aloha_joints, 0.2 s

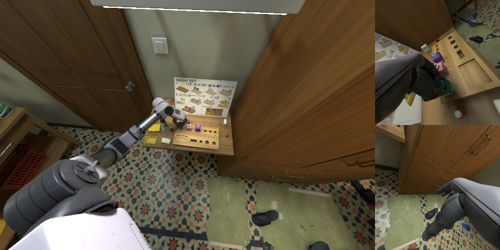R joints -41 21 129 6 -50 17, 269 -329 83, 0 0 -100, 100 0 0, 96, tips 15 -12 123, 26 105 124, 5 106 125, -16 106 122, -40 102 103. L joints 7 33 92 57 -71 -44, 485 404 99, -1 2 -100, -74 67 2, 19, tips 15 -29 124, 22 -62 125, 5 -65 125, -12 -41 57, -27 -39 52. Torso joints 539. Base. Head 45 60. Camera 207 48 856, 35 36 -87, 71 -70 0
[0.120, 0.584, 1.604, 1.001, -1.241, -0.764, 0.20, 0.015, -0.029, 0.124, 0.022, -0.062, 0.125, 0.005, -0.065, 0.125, -0.012, -0.041, 0.057, -0.027, -0.039, 0.052, -0.720, 0.365, 2.246, 0.096, -0.868, 0.297, 1.00, 0.015, -0.012, 0.123, 0.026, 0.105, 0.124, 0.005, 0.106, 0.125, -0.016, 0.106, 0.122, -0.040, 0.102, 0.103, 0.539, 0.000, 0.000, 0.000, 0.790, 1.045]

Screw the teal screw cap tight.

[0.327, 0.557, 1.351, 1.153, -1.567, -1.329, 0.05, 0.016, -0.045, 0.119, 0.021, -0.056, 0.123, 0.005, -0.056, 0.122, -0.011, -0.041, 0.057, -0.027, -0.040, 0.051, -0.721, 0.366, 2.247, 0.096, -0.869, 0.298, 1.00, 0.015, -0.012, 0.123, 0.026, 0.105, 0.124, 0.005, 0.106, 0.125, -0.016, 0.106, 0.122, -0.040, 0.102, 0.103, 0.539, 0.000, 0.000, 0.000, 0.790, 1.045]
